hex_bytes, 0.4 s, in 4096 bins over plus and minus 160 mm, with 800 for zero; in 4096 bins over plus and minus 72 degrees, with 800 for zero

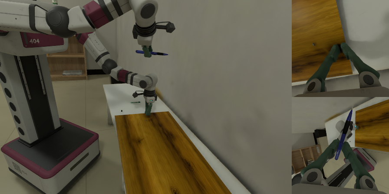R 16 95 637, 13 71 70, -12 71 -70, 9. L 46 479 796, 1 100 0, -26 0 96, 6. Camera 510, 3 43 90, 100 -7 0

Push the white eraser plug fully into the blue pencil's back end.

800800800800800800FEB7FF86F804800800800EC2
